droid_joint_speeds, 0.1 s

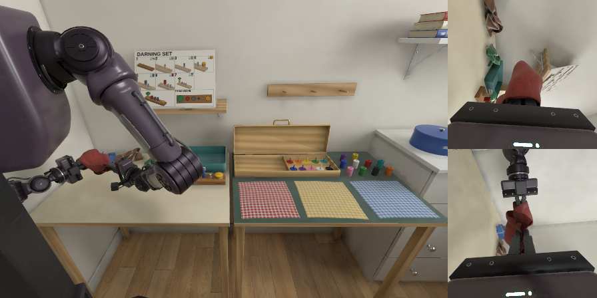R joints -31 29 -16 98 -16 34 -83, 378 -109 1007, 73 68 0, 0 0 100, 5. L joints -10 -8 5 77 -54 9 75, 481 -11 1005, 68 -73 0, 11 10 99, 4. Torso joints 944. Base. Camera -467 -350 1482, 84 -26 -48, -30 -95 -2

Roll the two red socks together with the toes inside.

[0.03, -0.02, -0.02, -0.02, 0.00, -0.01, -0.01, 1.00, 0.03, -0.09, 0.15, -0.06, -0.14, -0.06, 0.59, 1.00, 0.000, 0.000, 0.000, 0.00]
